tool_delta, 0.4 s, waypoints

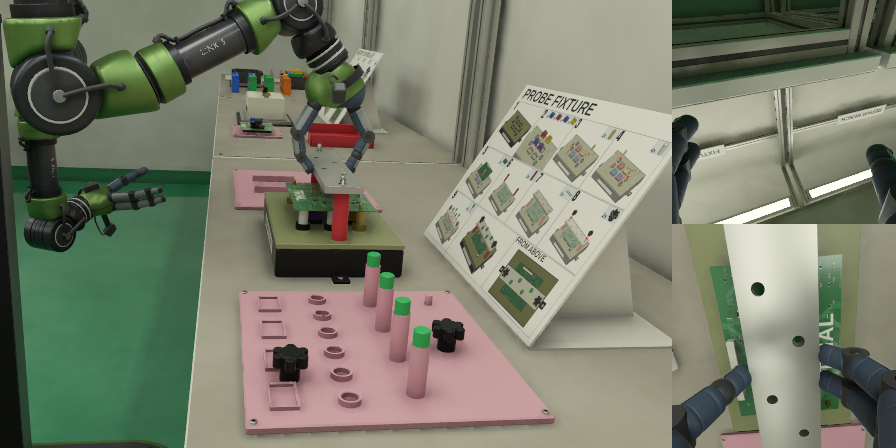R 3 199 1014, -1 100 0, -99 -1 -16, 49, tips 0 -33 145, 12 33 147, -12 33 146. L -393 353 1439, 86 -31 41, -47 -14 87, 126, tips 0 75 145, 12 -74 147, -12 -74 147. Base. Camera 325, 2 28 96, 100 -6 0

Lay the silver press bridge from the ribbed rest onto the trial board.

R500500500500500500513t500492500i500505500m500505500 L500500500t500500500i500500500m500500500 B500500500
